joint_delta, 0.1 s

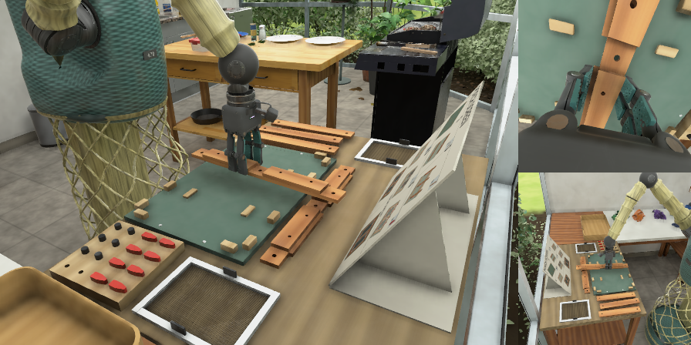R joints 136 15 9 109 -33 -32 33, 705 -246 77, -1 0 -100, -12 -99 0, 47. Torso joints 681. Base. Camera 1162 -937 493, -46 75 -48, 87 49 -5

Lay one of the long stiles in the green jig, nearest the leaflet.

R497543520499429475368483 B500500500
